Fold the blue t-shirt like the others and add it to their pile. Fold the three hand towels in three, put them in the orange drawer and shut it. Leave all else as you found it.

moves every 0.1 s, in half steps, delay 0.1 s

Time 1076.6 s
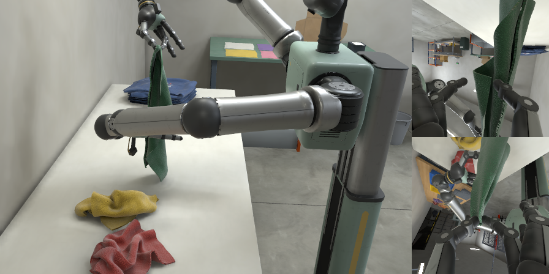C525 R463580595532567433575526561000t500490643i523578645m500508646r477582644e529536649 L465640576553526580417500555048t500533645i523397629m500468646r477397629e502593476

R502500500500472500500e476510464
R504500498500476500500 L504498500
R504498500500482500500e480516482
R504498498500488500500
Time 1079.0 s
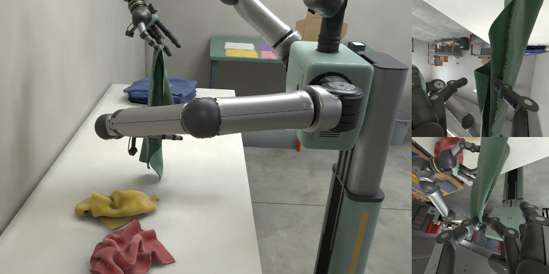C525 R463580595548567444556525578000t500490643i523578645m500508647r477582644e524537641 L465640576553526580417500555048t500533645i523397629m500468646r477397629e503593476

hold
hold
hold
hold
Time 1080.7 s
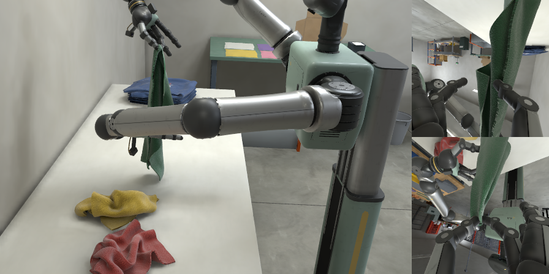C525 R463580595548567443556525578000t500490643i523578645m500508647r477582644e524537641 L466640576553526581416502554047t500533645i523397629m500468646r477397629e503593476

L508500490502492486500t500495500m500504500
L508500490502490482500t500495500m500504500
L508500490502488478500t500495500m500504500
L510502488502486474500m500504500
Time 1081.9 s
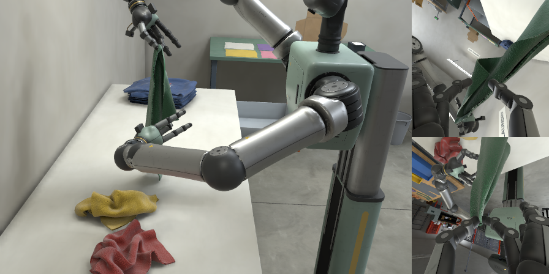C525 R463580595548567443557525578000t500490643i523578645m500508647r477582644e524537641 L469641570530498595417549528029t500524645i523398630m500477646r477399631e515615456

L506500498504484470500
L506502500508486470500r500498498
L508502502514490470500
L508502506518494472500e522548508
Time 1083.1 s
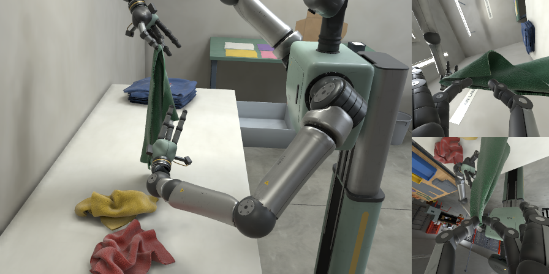C525 R463580595548567444556525578000t500490643i523578645m500508647r477582644e524537641 L472642573498458591460584538029t500524645i523398630m500477646r477399631e535646456

L512502516518496472500
L510502514516494474500
L510502512516494478500
L510500514514496482500
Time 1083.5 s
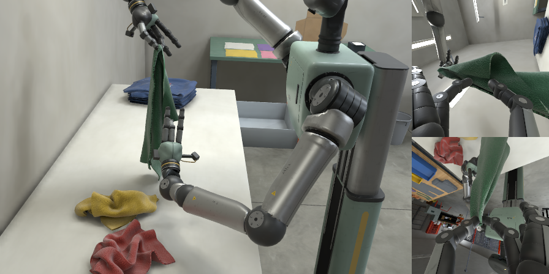C525 R463580595548567444556525578000t500490643i523578645m500508647r477582644e524537641 L473642576486449585476585547029t500524645i523398630m500477646r477399631e543656461

L508502512510498484500
L504500508508498488500
L504500506506498492500
hold
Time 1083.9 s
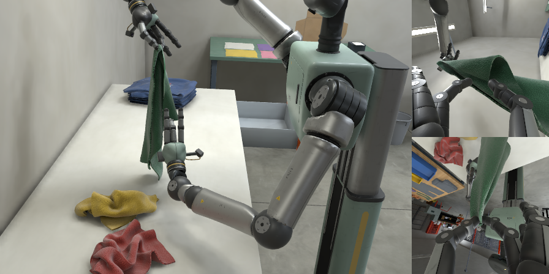C525 R463580595548567443556525578000t500490643i523578645m500508647r477582644e524537641 L474643578478445580485583553029t500524645i523398630m500477646r477399631e548662466

hold
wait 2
L502498504
L500498512
L498496518
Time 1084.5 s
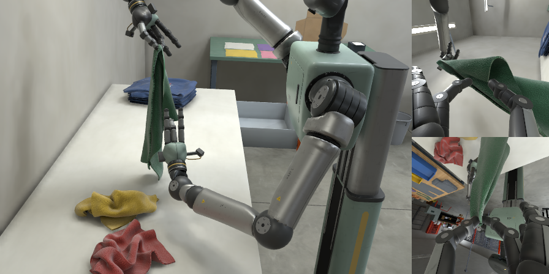C525 R463580595548567444556525578000t500490643i523578645m500508647r477582644e524537641 L474643579478444580485583553029t500524645i523398630m500477646r477399631e548662467

L496496522
L496496520
L498496516
L498492510
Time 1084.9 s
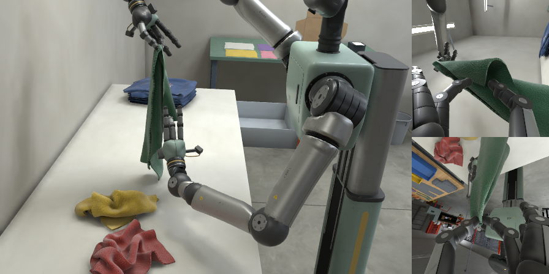C525 R463580595548567443556525578000t500490643i523578645m500508647r477582644e524537641 L473642583478444580485583553029t500524645i523398630m500477646r477399631e546663470

L500488506
L500482504
L502478502
L502474502
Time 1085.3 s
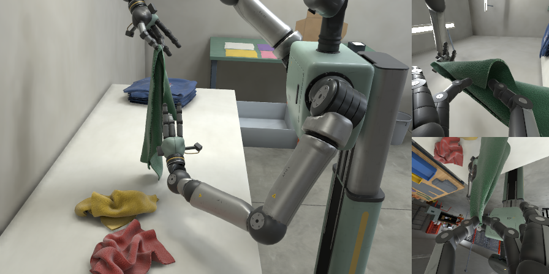C525 R463580595548567444556525578000t500490643i523578645m500508647r477582644e524537641 L472640585478444580485583553029t500524645i523398630m500477646r477399631e545662470

L502474500
L502478500
L502484500
L502490500
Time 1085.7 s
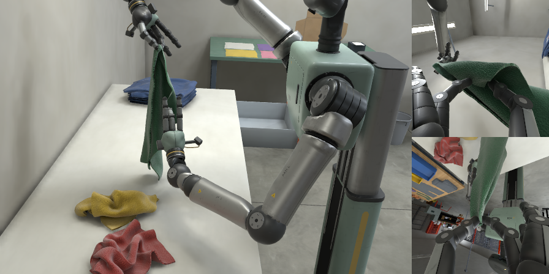C525 R463580595548567443556525578000t500490643i523578645m500508647r477582644e524537641 L472635585478444580485583553029t500524645i523398630m500477646r477399631e544662470

hold
hold
hold
hold
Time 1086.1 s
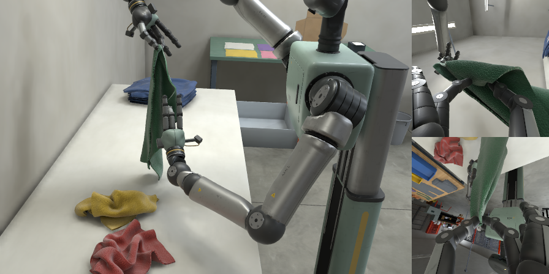C525 R463580595548567443557525578000t500490643i523578645m500508647r477582644e524537641 L472634585478444580485583553029t500524645i523398630m500477646r477399631e544662470

hold
hold
hold
hold
hold
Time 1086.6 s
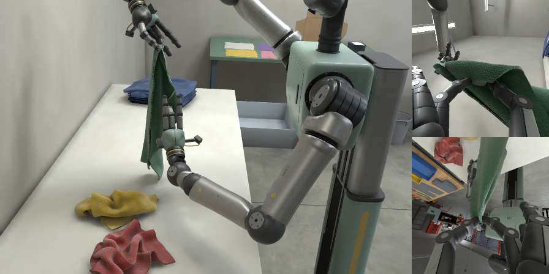C525 R463580595548567443556525578000t500490643i523578645m500508647r477582644e524537641 L472634585478444580485583553029t500524645i523398630m500477646r477399631e544662470

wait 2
Lt500499500r500498498
L502498500t500495500m500504500
L502500502
Lt500495500m500504500
L502498502t500495500m500504500
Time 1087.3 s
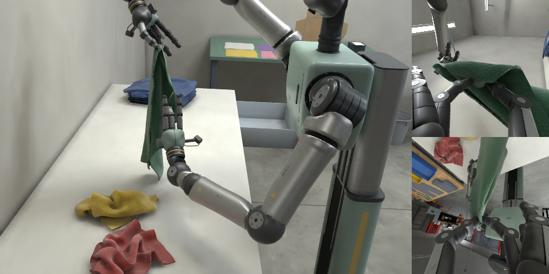C525 R463580595548567443556525578000t500490643i523578645m500508647r477582644e524537641 L472634586478444580485583553023t500520645i523398630m500480646r477400631e544662470

L502498502t500495500m500504500
L502500502t500495500m500504500
L502500502t500495500m500504500
Lt500495500m500504500
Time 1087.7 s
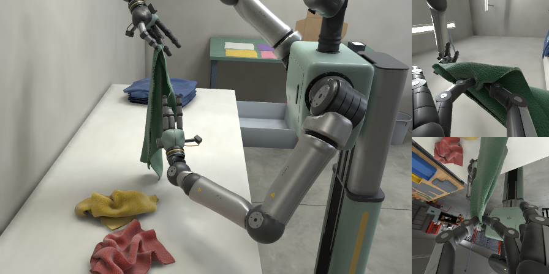C525 R463580595548567443556525578000t500490643i523578645m500508647r477582644e524537641 L472635586478444580485583553013t500515645i523398630m500484646r477400631e544662471

L500500502t500495500m500504500
Lt500495500m500504500
L502498500t500495500m500504500
Lt500494500m500505500
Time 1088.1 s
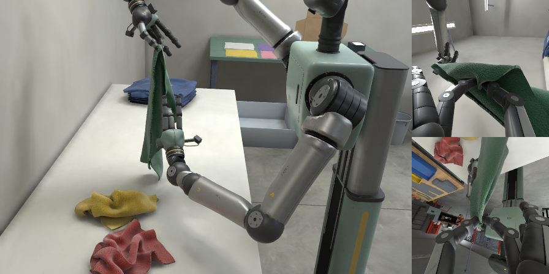C525 R463580595548567443556525578000t500490643i523578645m500508647r477582644e524537641 L472635587478444580485583554004t500510645i523398630m500488647r477400631e544662471

Lt500494500m500505500
Lt500493499m500506499
Lt500496498m500504498
Lt500486493i500501500m500520491r500500499
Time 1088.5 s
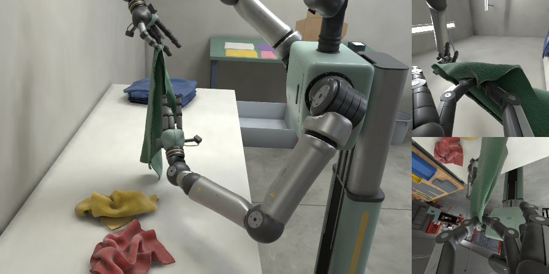C525 R463580595548567443556525578000t500490643i523578645m500508647r477582644e524537641 L472635587478444580485583553003t500509647i523398630m500488648r477400631e544662471

Lt500477487i500504503m500533481r500502502
Lt500471482i500506505m500541472r500505504
Li500506505r500506505
Li500504503r500506505
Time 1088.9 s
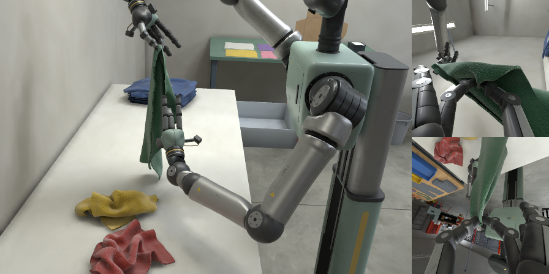C525 R463580595548567443556525578000t500490643i523578645m500508647r477582644e524537641 L472635587478444580485583553000t500508646i523406636m500490647r477404635e544662471

Li500504502m500540473r500506504
Li500503502
Li500503502
Li500506503r500499499 B501494500
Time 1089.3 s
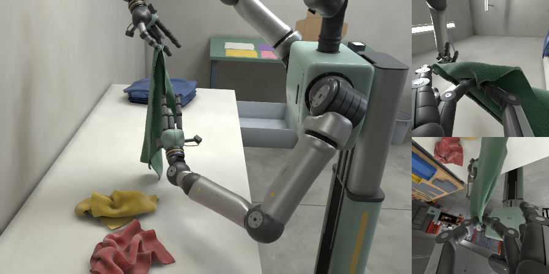C525 R463580595548567443556525578000t500490643i523578645m500508647r477582644e524537641 L472635587478444580485583553000t500508646i523410639m500490647r477414642e544662471

Li500504502 B504482500
Li500503502 B507470499
Li500504502 B509459498
B511450498
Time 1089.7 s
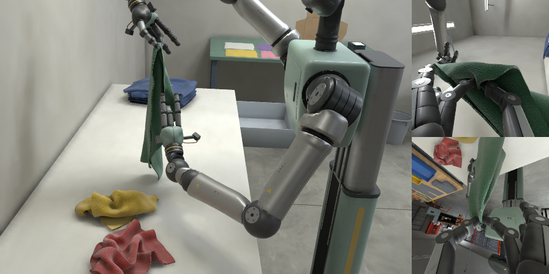C525 R462579603548567444557525579000t500490643i523578645m500508647r477582644e522537647 L470635595478444580485583554000t500508646i523414642m500490647r477416643e542662478

Li500502501 B513442499
L504498500i500502501 B514438498
Li500502501 B514438498
Li500502501 B513439498
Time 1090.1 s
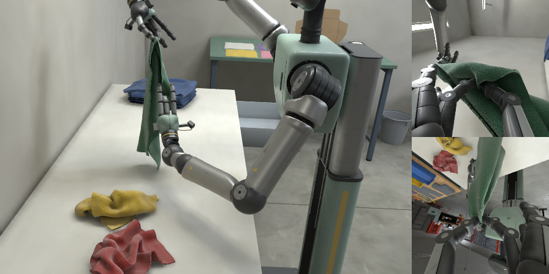C525 R456580634548567443557526578000t500490643i523578645m500508647r477582644e516537679 L464635625478445580485583553000t500508646i523419644m500490647r477416643e535662509

B512443498
Li500501500 B511449498
B510457499
Li500501500 B508467499
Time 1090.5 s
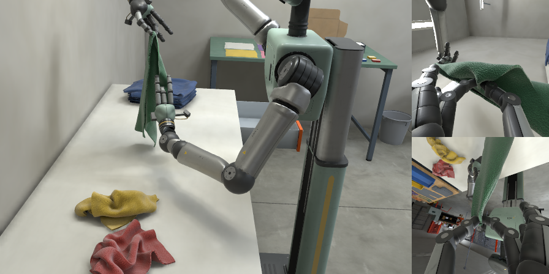C525 R451580658548567443558526578000t500490643i523578645m500508647r477582644e512537702 L460635649479445581485583553000t500508646i523421645m500490647r477416643e531662532

Li500502501 B505479499
hold
hold
hold
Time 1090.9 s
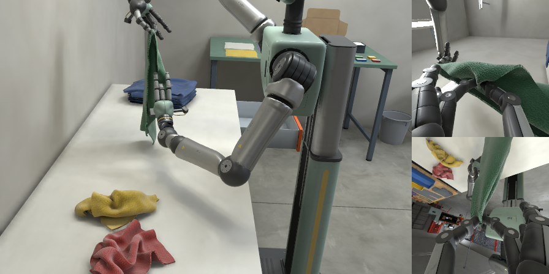C525 R450580663548567443558526578000t500490643i523578645m500508647r477582644e511537707 L459635655479445581486583554000t500508646i523422645m500490647r477416643e529662537

hold
hold
hold
hold
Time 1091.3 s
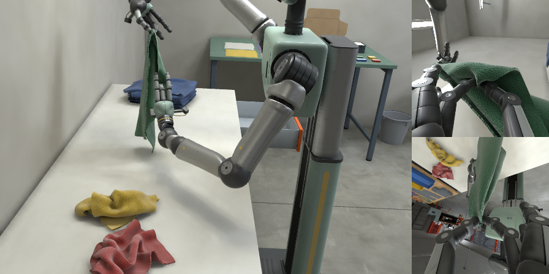C525 R450580662548567443558525578000t500490643i523578645m500508647r477582644e511537707 L459635654479444580486583554000t500508646i523423645m500490647r477416643e529662537

hold
hold
hold
hold
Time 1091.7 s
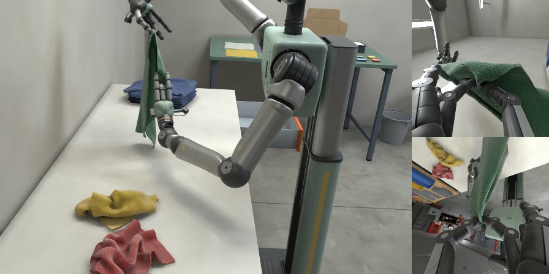C525 R450580662548567443558525578000t500490643i523578645m500508647r477582644e511537707 L459635654479444580485583554000t500508646i523423645m500490647r477416643e529662537

hold
hold
hold
hold
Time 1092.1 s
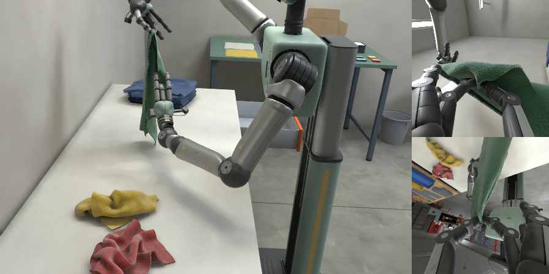C525 R450580662548567443558525578000t500490643i523578645m500508647r477582644e511537707 L459635654479444580486583554000t500508646i523423645m500490647r477416643e529662537

hold
hold
hold
hold
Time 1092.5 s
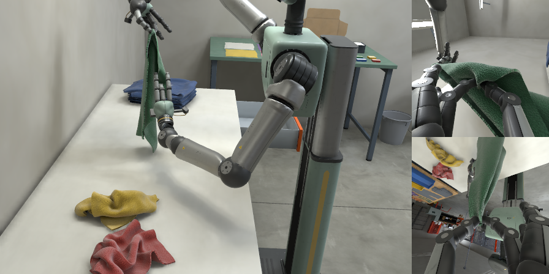C525 R450580662548567443558525578000t500490643i523578645m500508647r477582644e511537707 L459635654479444580486583554000t500508646i523423645m500490647r477416643e529662537

hold
hold
hold
hold
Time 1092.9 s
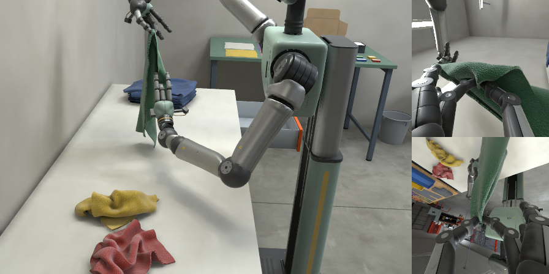C525 R450580662548567443558525578000t500490643i523578645m500508647r477582644e511537707 L459635654479444580486583554000t500508646i523423645m500490647r477416643e529662537

hold
hold
hold
hold
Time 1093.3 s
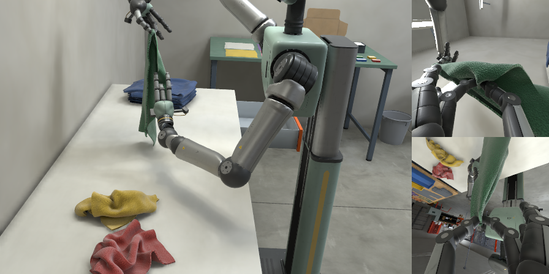C525 R450580662548567443558525578000t500490643i523578645m500508647r477582644e511537707 L459635654479444580486583554000t500508646i523423645m500490647r477416643e529662537

hold
hold
R502498500500504500500 L502496494498498502500
R502498498500506500500 L500494486494496504500
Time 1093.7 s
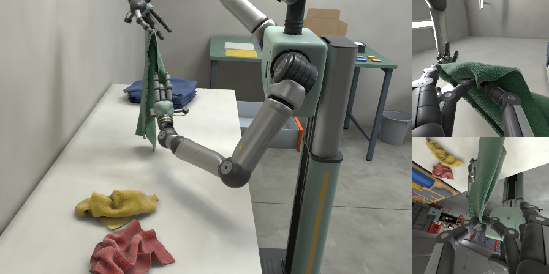C525 R450580662547567442559525577000t500490643i523578645m500508647r477582644e511537707 L459635653479445581485583553000t500508646i523423645m500490647r477416643e529662537

R502498498500510500500e500506516 L498492480492494508500
R500500498500514500500e505506522 L495490476490492510500
R500500500500518500500 L493490470486490510500
R500498498500520498500 L495488466484490512500
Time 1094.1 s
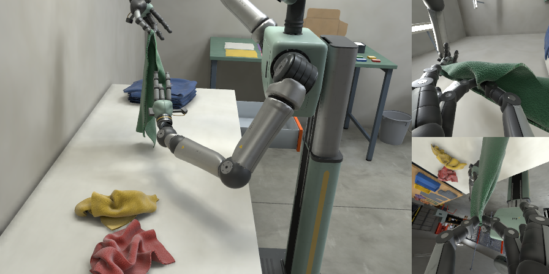C525 R450580662542567439565525572000t500490643i523578645m500508646r477582644e513537711 L458633649478449583478586547000t500508646i523423646m500490647r477416643e529659532

R498498496500522498500 L493486462482488514500
R496500496500526500500 L491484458480486516500
R496500496500530500500 L489480452478484519500
R496500496500530498500 L489480452476484521500
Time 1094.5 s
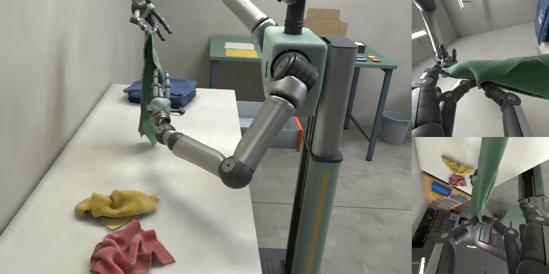C525 R448580661531566432577525559000t500490643i523578645m500508646r477582644e516538717 L455631641475458587464588532000t500508646i523423646m500490647r477416643e529653522

R496502498500532498500 L489478454475482523500
R494502496502534498500 L489478456475482523500
R496502496502534498500 L487478460475482523500
R496500496500534498500 L485476462474484521500
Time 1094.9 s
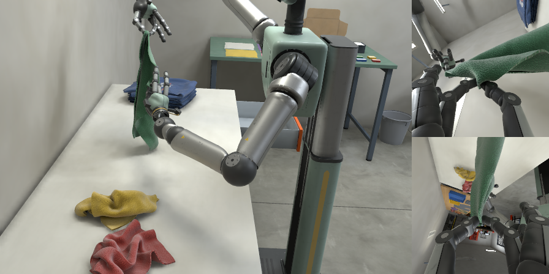C525 R446581660513566426590523536000t500490643i523578645m500508646r477582644e520543729 L452626631468472590445583507000t500508646i523423646m500491646r477416643e529642509

R496502498500534498500 L485476464472486521500
R494502498500534498500 L487476468471486523500m500539474
R494500496500534498500 L487476470471488523500
R496500494500532498500 L487476470470488521500
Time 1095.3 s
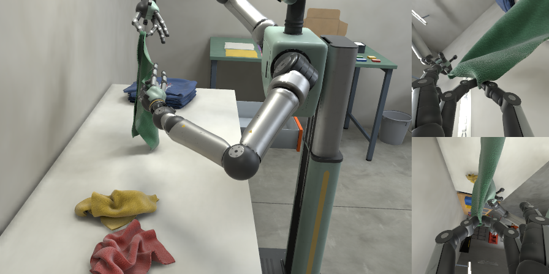C525 R444581660497566425596522515000t500490643i523578645m500508646r477582644e523548737 L448623624462484591434574486000t500508646i523423646m500491646r477416643e529635503

R496500494500532498500 L487474472470488521500
R496502494500534498500 L487474472468488521500
R496502496500534500500 L487474474470488521500
R494500496500534500500 L487472476471488523500
